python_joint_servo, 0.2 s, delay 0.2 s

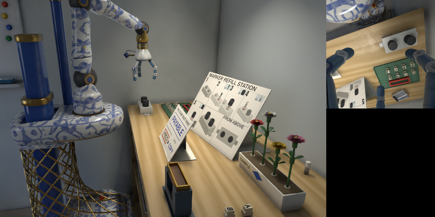R joints -26 -4 -4 121 -1 64 -20, 351 116 226, -1 -1 -100, 74 67 -1, 106, tips 0 -64 147, 52 30 147, -52 30 147. Torso joints 492. Base. Camera 198 -1238 488, 18 93 -31, 98 -19 0
arm.servo_j([-0.455, -0.078, -0.068, 2.119, -0.011, 1.109, -0.346])
arm.gripper.move(0.106)
arm.move_thumb(0.000, -0.064, 0.147)
arm.move_index(0.052, 0.030, 0.147)
arm.move_middle(-0.052, 0.030, 0.147)
torso.move(0.492)
base.move(0.000, 0.000, 0.000)

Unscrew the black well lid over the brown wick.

arm.servo_j([-0.456, -0.001, 0.001, 2.126, -0.003, 1.020, 0.442])
arm.gripper.move(0.078)
arm.move_thumb(0.000, -0.052, 0.147)
arm.move_index(0.037, 0.021, 0.147)
arm.move_middle(-0.037, 0.021, 0.147)
